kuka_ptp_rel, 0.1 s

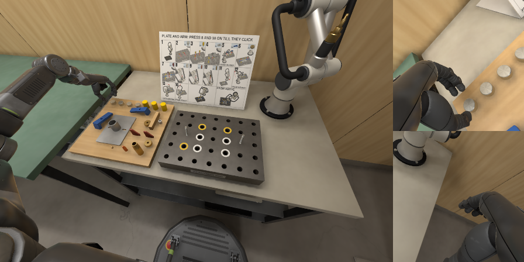R joints 65 114 -32 130 95 -70 37, 348 -420 241, 0 0 -100, 99 -17 0, 96, tips 15 -12 123, 21 106 124, 4 106 125, -13 107 122, -28 104 102. L joints 79 67 -63 60 94 -59 -26, 589 549 66, 0 0 -100, -98 22 0, 34, tips 15 -22 124, 24 -71 125, 6 -71 125, -10 -40 66, -22 -39 60. Torso joints 181. Base. Head 12 44. Camera 153 18 494, 58 15 -80, 20 -98 -3

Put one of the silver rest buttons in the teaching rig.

L: PTP_REL {A1 -0.56, A2 -0.01, A3 0.04, A4 -0.03, A5 0.16, A6 0.50, A7 -0.18}
L: GRIP(34.2)
